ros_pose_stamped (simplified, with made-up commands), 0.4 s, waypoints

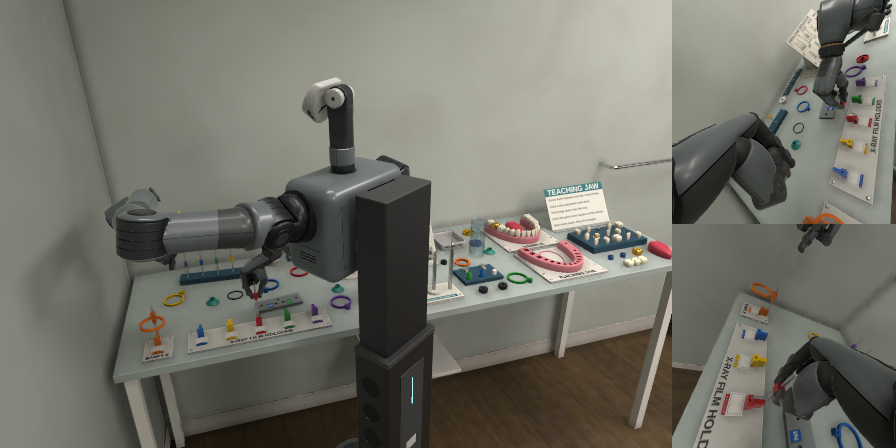R 352 99 961, -9 9 -99, 83 55 -3, 0, tips 17 35 123, 24 55 124, 6 45 64, -14 42 56. L 468 300 1107, -1 1 -100, -35 94 1, 0, tips 24 -43 81, 23 -47 124, 6 -44 75, -13 -40 67. Base. Camera -753 868 1754, 64 -66 -40, -73 -68 -4
right_pose: {position: {x: 0.3520, y: 0.0985, z: 0.9608}, orientation: {x: -0.472, y: -0.879, z: -0.018, w: 0.061}}
right_gripper: {position: 0.0000}
right_thumb: {thumb_x: 0.0171, thumb_y: 0.0352, thumb_z: 0.1226}
right_index: {index_x: 0.0242, index_y: 0.0553, index_z: 0.1241}
right_middle: {middle_x: 0.0056, middle_y: 0.0448, middle_z: 0.0636}
right_ring: {ring_x: -0.0135, ring_y: 0.0424, ring_z: 0.0564}
left_pose: {position: {x: 0.4679, y: 0.3000, z: 1.1065}, orientation: {x: 0.176, y: -0.984, z: -0.004, w: 0.004}}
left_gripper: {position: 0.0000}
left_thumb: {thumb_x: 0.0236, thumb_y: -0.0435, thumb_z: 0.0806}
left_index: {index_x: 0.0235, index_y: -0.0472, index_z: 0.1238}
left_middle: {middle_x: 0.0056, middle_y: -0.0439, middle_z: 0.0749}
left_ring: {ring_x: -0.0131, ring_y: -0.0401, ring_z: 0.0669}
base: {forward: 0.0000, left: 0.0000, turn_left: 0.000}

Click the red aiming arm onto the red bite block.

right_pose: {position: {x: 0.3514, y: 0.0985, z: 0.9534}, orientation: {x: -0.452, y: -0.890, z: -0.028, w: 0.059}}
right_thumb: {thumb_x: 0.0232, thumb_y: 0.0570, thumb_z: 0.1139}
right_index: {index_x: 0.0222, index_y: 0.0335, index_z: 0.1129}
right_middle: {middle_x: 0.0056, middle_y: 0.0449, middle_z: 0.0636}
right_ring: {ring_x: -0.0134, ring_y: 0.0424, ring_z: 0.0563}
left_pose: {position: {x: 0.4679, y: 0.2998, z: 1.1066}, orientation: {x: 0.176, y: -0.984, z: -0.004, w: 0.004}}
left_thumb: {thumb_x: 0.0237, thumb_y: -0.0443, thumb_z: 0.0801}
left_index: {index_x: 0.0235, index_y: -0.0483, index_z: 0.1238}
left_middle: {middle_x: 0.0056, middle_y: -0.0441, middle_z: 0.0749}
left_ring: {ring_x: -0.0130, ring_y: -0.0398, ring_z: 0.0672}
